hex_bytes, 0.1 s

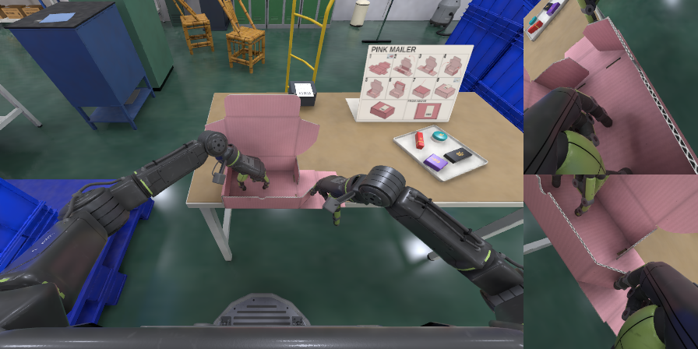R 183 537 300, 2 100 -10, -42 10 90, 71, tips 15 -12 123, 15 104 124, 6 43 74, -10 40 66, -22 39 59. L -28 577 397, 0 100 0, -100 0 -7, 34, tips 16 -14 124, 15 -83 125, 6 -44 72, -10 -41 64, -21 -39 58. Base. Head 0 52. Camera 1394, 0 79 62, 100 0 0

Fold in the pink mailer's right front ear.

8898777E68398118764168008008008008008008008008008008008008008008007FC7FF8028008008008A5800800800800800800800800800800800800800800800800800800800800
